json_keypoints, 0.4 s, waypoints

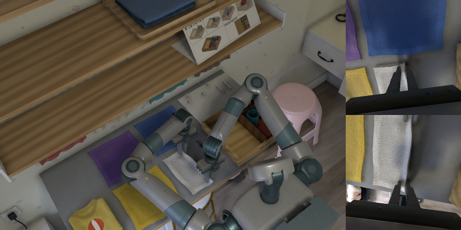R 371 48 17, 0 10 -100, 0 -100 -10, 16. L 574 57 17, 0 9 -100, 1 -100 -9, 17. Base. Camera -320 573 1588, 55 -30 -78, -57 -82 -8
{"right": {"points": [370.5, 35.7, 136.4, 370.7, 65.6, 18.8, 370.6, 29.6, 15.2]}, "left": {"points": [574.1, 46.1, 136.4, 574.5, 38.9, 15.2, 574.3, 75.8, 18.7]}, "base": [0.0, 0.0, 0.000]}

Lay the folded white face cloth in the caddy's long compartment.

{"right": {"points": [371.9, 33.8, 134.2, 371.3, 60.3, 16.2, 371.3, 29.4, 13.3]}, "left": {"points": [575.0, 46.0, 134.5, 574.9, 40.3, 13.6, 574.9, 71.2, 16.1]}, "base": [0.1, 0.1, 0.000]}
